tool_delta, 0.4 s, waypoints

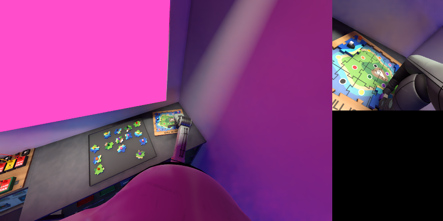R 89 820 535, 0 100 4, -8 -4 100, 0, tips 20 42 148, 22 69 150, 8 54 76, -14 52 67. Base. Head 9 50. Camera 868, 0 76 65, 100 0 0

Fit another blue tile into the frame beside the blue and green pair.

R500500506500500500499t502511497i502489497m500500500r500500500 B500500500
